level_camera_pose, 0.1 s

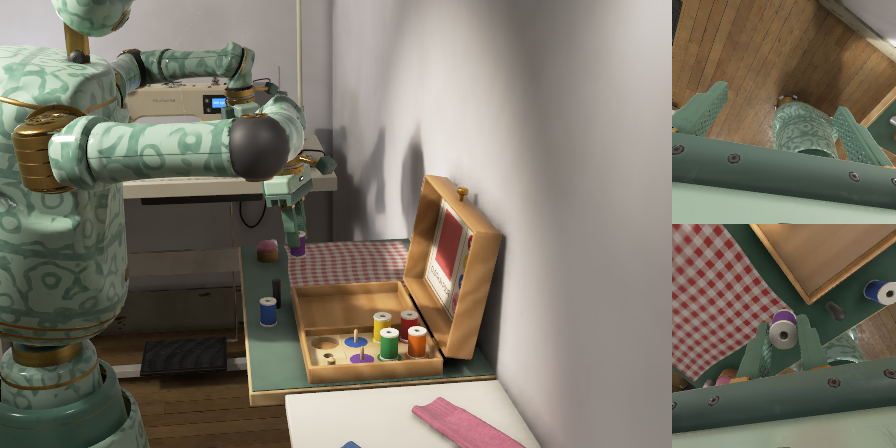R -69 510 1399, 13 99 -5, -30 0 -95, 27. L -201 474 1864, 9 100 5, 43 0 -90, 110. Base. Camera 619, 0 33 94, 100 0 0
R483628600513599495470500405027 L450618716509600505543500410110 B500500500

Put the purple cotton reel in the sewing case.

R487628588513599496474499403021 L450618716509599505543501410110
